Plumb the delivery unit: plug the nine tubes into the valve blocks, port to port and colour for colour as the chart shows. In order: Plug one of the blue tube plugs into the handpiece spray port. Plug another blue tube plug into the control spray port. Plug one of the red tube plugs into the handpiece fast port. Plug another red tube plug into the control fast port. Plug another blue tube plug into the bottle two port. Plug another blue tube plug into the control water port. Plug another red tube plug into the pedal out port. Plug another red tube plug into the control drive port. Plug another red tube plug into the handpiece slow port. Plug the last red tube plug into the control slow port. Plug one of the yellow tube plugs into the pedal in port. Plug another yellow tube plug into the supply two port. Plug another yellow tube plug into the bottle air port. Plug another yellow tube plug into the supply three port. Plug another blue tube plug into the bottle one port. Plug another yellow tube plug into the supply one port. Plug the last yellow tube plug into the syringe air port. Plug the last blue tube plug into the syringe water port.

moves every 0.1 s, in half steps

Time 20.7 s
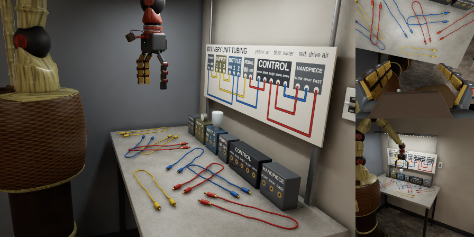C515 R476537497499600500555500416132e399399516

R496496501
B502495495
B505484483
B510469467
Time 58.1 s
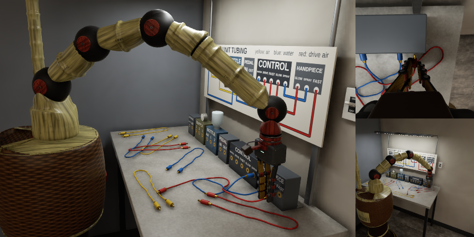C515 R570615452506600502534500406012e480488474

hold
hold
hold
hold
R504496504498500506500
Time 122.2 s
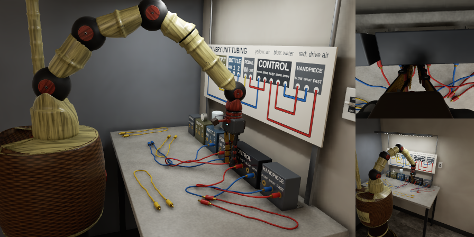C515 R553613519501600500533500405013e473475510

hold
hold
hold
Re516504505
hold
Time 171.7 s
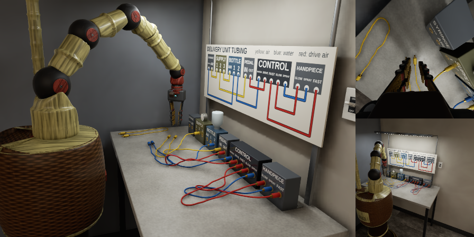C515 R497605631500600500596500472023e442472567

hold
R497512488
R495530478
R492550470
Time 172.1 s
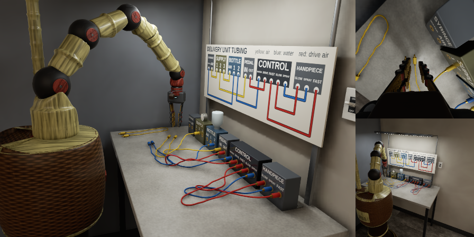C515 R497609629500600500596500472023e443473567

R492558470
R492556476
R495548486
R498532494
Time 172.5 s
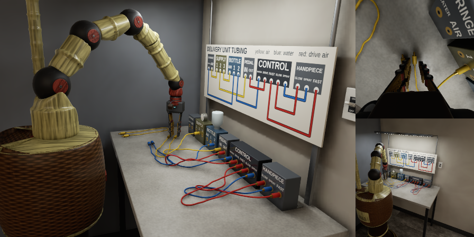C515 R495621625500600500596500472023e445478568

R498522496
R498510496
hold
hold
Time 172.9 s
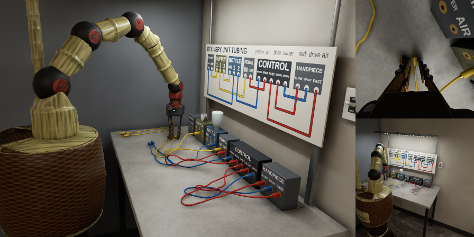C515 R495624625500600500596500472023e446480569

R498498496500498500490
R498498496500498500490
R498498498500500500490
hold
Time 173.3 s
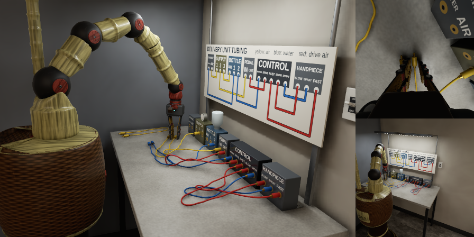C515 R495624625500600500596500473018e446480569

R498498498500500500490
R500498496502500500485
hold
R500496498500500500500
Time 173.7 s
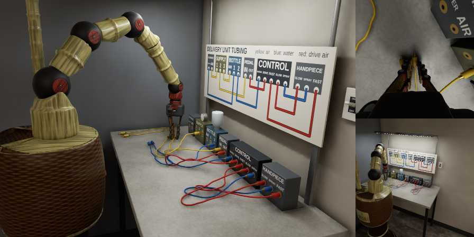C515 R495624625500600500596500473014e446480569

hold
hold
hold
hold
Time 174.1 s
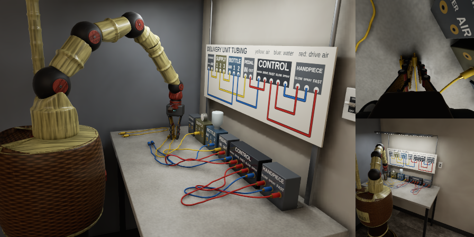C515 R495625625500600500596500473013e446480569

hold
R498496496
hold
hold
hold
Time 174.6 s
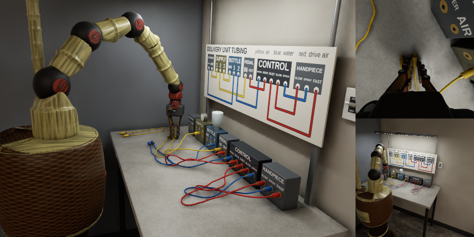C515 R495625625500600500596500473012e446480569

R500476498
R500452498500502500500
R500422496500510498500
R501410490500520498500
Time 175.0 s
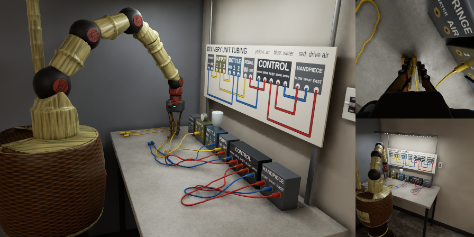C515 R495616625500600500595500470012e444475566

R514412467500534498500
R528432436498544498500
R540458413496552496500
R545480403494558496500
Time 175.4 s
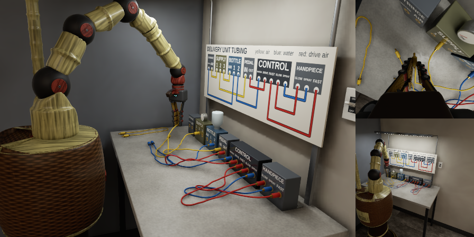C515 R501602614503600499582497443012e442464557

R545490401494560496500
R547492401494558494500
R549500402494554494500
R550510410494548496500
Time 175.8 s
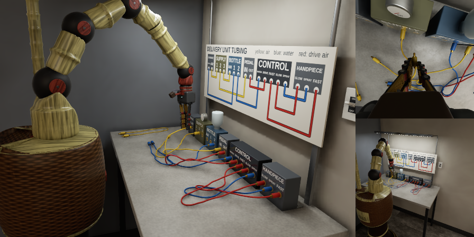C515 R512601593504600494551493414012e446462548

R550530440496536498500
R544546473498524498500
R534548496498512498500
R526538506
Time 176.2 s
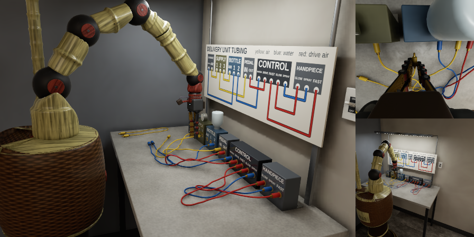C515 R521610585503600491533490406012e454470547

R519524507500500498500
R514514503
R508504499
R502500498
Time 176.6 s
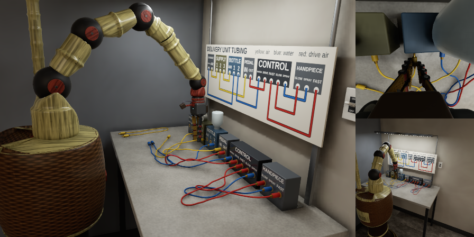C515 R525614587503599490532490406012e458474549

hold
hold
hold
R504496502
R510494505
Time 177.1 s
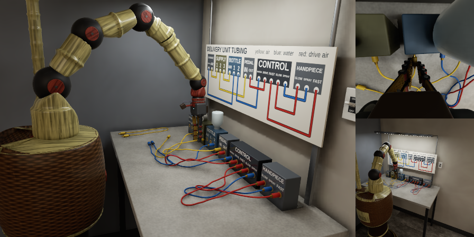C515 R526614587503599491532490406012e458474549

R515492507
R516490505
R516492503
R516496503502498498500
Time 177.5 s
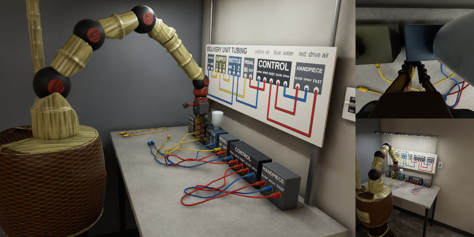C515 R529614588503599490533490406012e459476550

R522496504
R524494506
R524494506
R516496505
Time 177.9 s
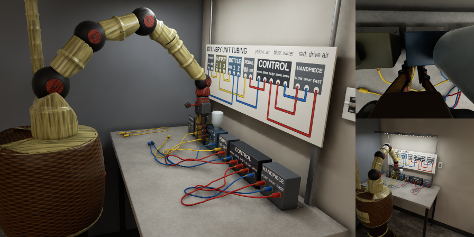C515 R530614589502599490533490406012e461478550

R504496502
R496494498
R494494496
hold
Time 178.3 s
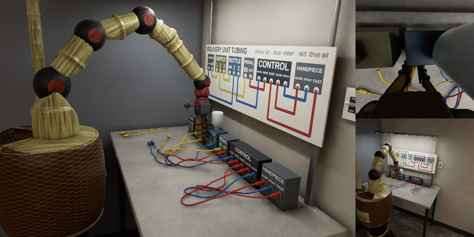C515 R530614589504600491533490406012e460477550

hold
hold
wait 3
R496494498500500500511
R498494498
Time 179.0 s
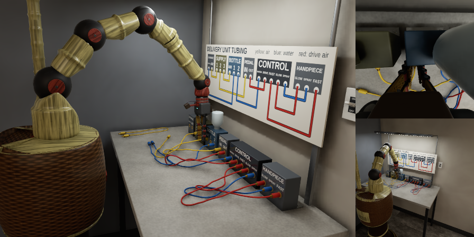C515 R530614589504600491533490406012e460476550

hold
R498492498
R494476498
R488460499
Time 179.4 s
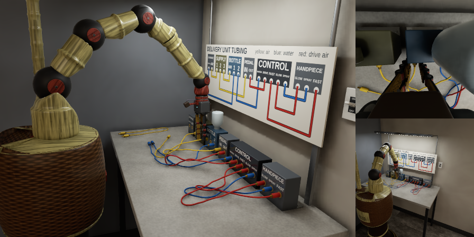C515 R530611589504600491533490406023e459475550

R476448498
R460448497
R447458516500490500500
R439474540502478502500
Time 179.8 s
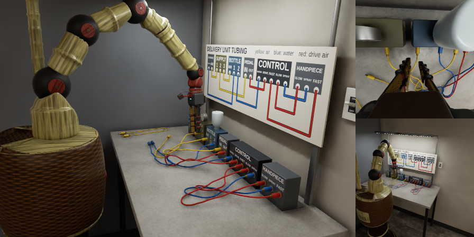C515 R520602591505600492538490408023e452467548

R434488565502464504500
R435494575504452504500
R433496579504444504500
R433496577504440506500
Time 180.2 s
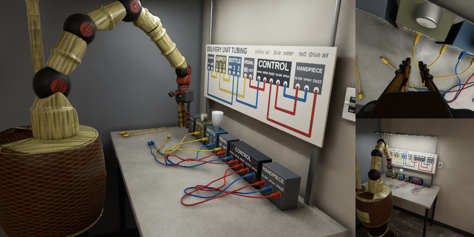C515 R507601608505600496568493427023e445465554

R433500577504438506500
R435504577504440506500
R437508577504446506500
R441512570504454506500
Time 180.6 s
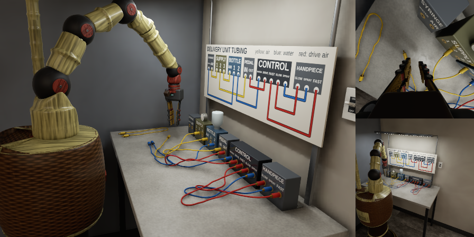C515 R493603624502600499592498461023e439466562

R450512558502470506500
R463506543502482504500
R479502521
R492498505502498500500
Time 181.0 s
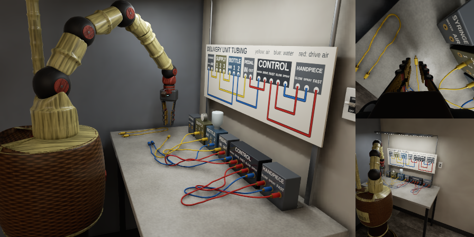C515 R486606632500600500596500473023e436469567

hold
R500494496
hold
hold
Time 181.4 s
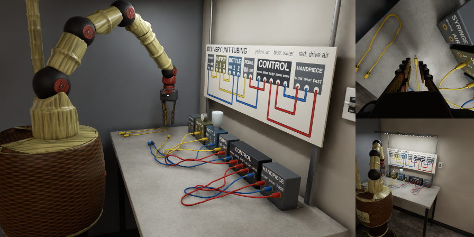C515 R487605632500600500596500473023e436469567

R497512488500498500500
R496530476
R496550466500496500500
R498556466500494500500
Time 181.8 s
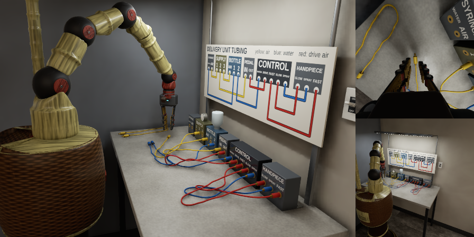C515 R486613628500600500597500475023e438471567

R496556476
R497546488
R498534494
R500520496
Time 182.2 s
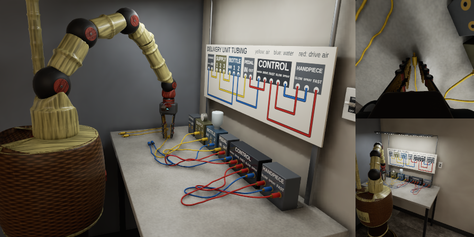C515 R486623626500600499597500476023e440476569

R498508496
hold
hold
R500496500502500500476
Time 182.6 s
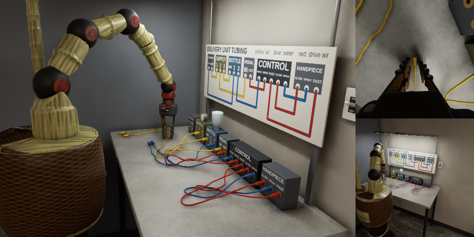C515 R486624625500600500597500476023e441477569

hold
R500496498
hold
hold
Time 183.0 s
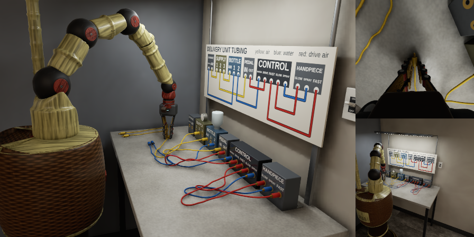C515 R486624625500600500597500476014e441477569

hold
hold
hold
hold
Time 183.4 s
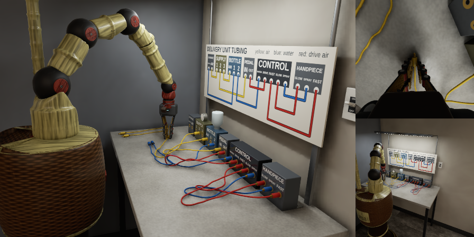C515 R486624625500600500597500476013e441477569

hold
hold
hold
R498474498
R498450496500502500500
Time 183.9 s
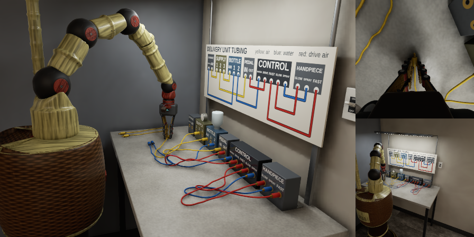C515 R486623625500600500597500476012e440476569

R502422496500512500500
R505410488500528500500
R528418466500546500500
R550440440500560500500
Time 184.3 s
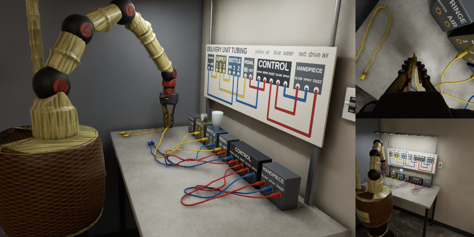C515 R488606623501600501591500458012e437466562

R567466423502570502500
R575480419502574500500
R577496419500572498500
R575504427500566498500
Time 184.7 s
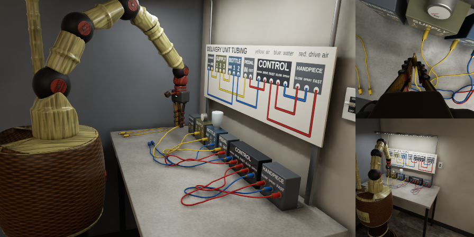C515 R504602606501600502557501418012e444463552

R565524451500550498500
R555540478498532498500
R540546497498516498500
R530538506
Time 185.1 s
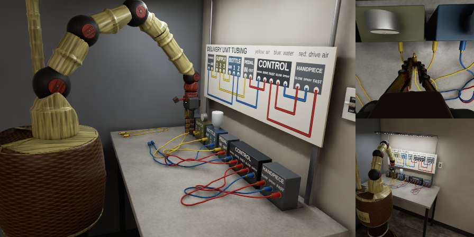C515 R516610601501600500533500406012e452471552

R520524505
R514514503
R508504501
hold
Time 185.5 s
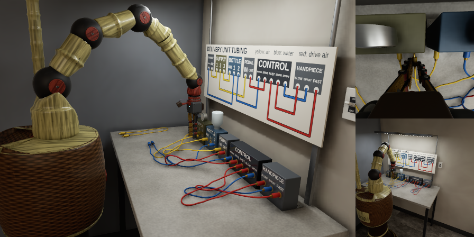C515 R520614602502600501533500406012e455475553

hold
hold
hold
R504494502
R510492503
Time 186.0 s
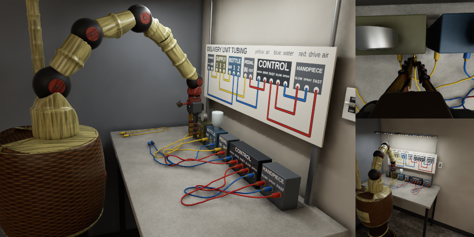C515 R521614602502600501533500406012e455475553

R516490505
R516492503500502500500
R516494503
R516494505500500500500
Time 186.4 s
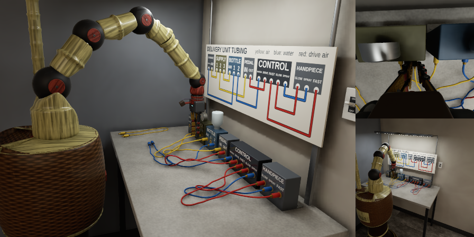C515 R524613603501600500533500405012e457477554

R522496506
R526496506
R524496506
R514496503
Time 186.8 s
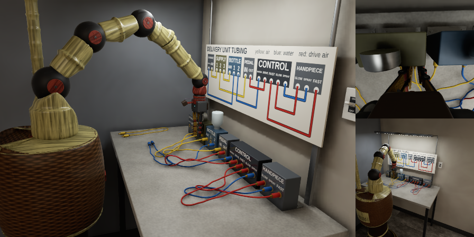C515 R526614604500600499533500406012e459480555

R504496500
R496496498
R494496496
hold
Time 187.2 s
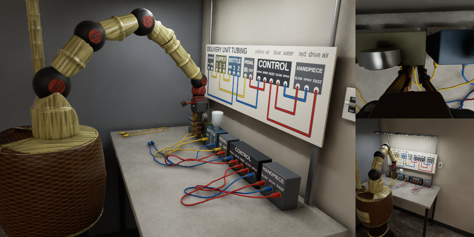C515 R526614604501600501533500406012e458478554

hold
hold
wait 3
R496494496500500500511
hold
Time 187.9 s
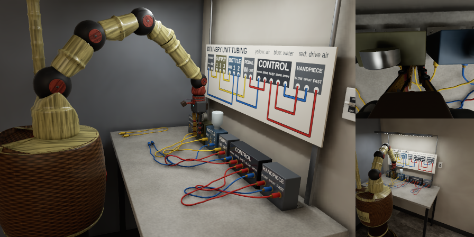C515 R526614604502600501533500406012e458478554

hold
hold
hold
hold
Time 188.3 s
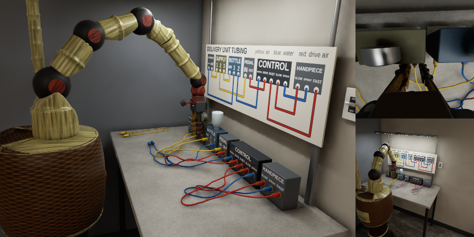C515 R525613604502600500533500406024e458477554

R498488498
R494466496
R475446492500498500500
R451440487500496500500
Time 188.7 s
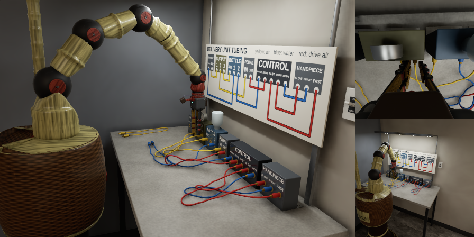C515 R523608603502600501533500406024e455473552

R427452489500478500500
R408470496500452500500
R402488503498432502500
R408494506498424502500
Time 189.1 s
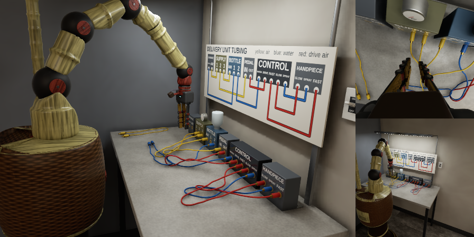C515 R505601603502600501560500420024e444462550

R416496506498420502500
R420498505498420502500
R420500505498422502500
R420504505498422502500
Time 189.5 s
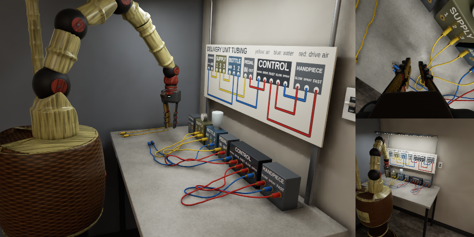C515 R488602604501600500594499467024e435458551

R416506506500422500500
R410508506500424500500
R414510506500436502500
R428510505500456502500
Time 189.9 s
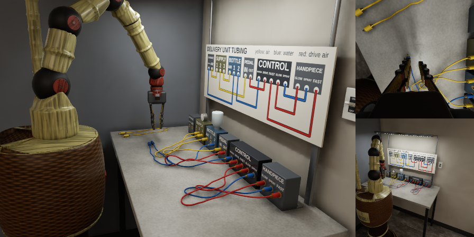C515 R470604606501600500598499520024e426455552

R452508501500476502500
R478502500500490502500
hold
hold
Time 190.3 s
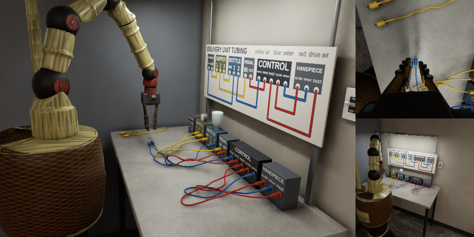C515 R464605606500600500595500531024e424454553

R505504482500500500496
R509514461
R516524443
R522530434
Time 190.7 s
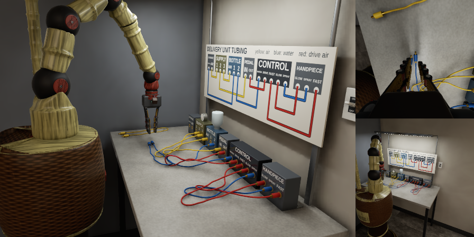C515 R466609600500600500595500531019e426455551

R520542436
R516548447
R506548472
R500540496
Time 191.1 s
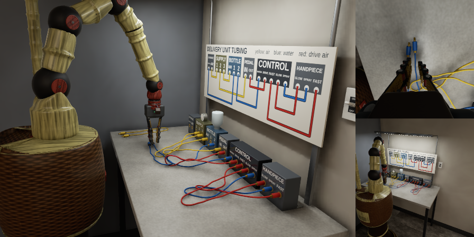C515 R469619590499600500595501531020e432459550

R493522515
R490506523
R488500527
R488500527
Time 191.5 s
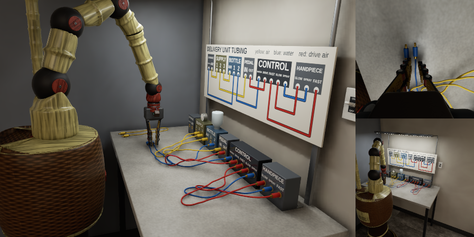C515 R468622594500600500595500532020e433462554

R490498527
R490496525
R491500517
R497506508
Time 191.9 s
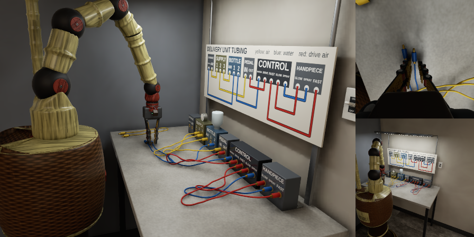C515 R466623599500600499595500531020e431463557

hold
hold
R498496498
hold
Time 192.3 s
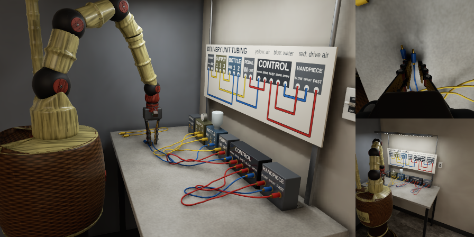C515 R466624600500600500595500531020e432464558

hold
hold
hold
hold
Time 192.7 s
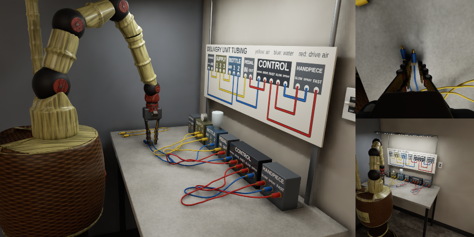C515 R466624600500600500595500531020e432464558

hold
hold
hold
hold
